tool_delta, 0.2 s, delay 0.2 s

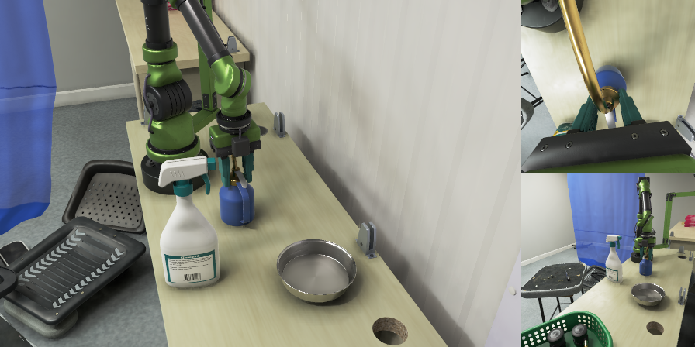R -55 594 892, 0 100 0, 93 0 36, 39. Camera 1454, 0 55 84, 100 1 0

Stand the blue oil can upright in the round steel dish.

R498500477500500500461
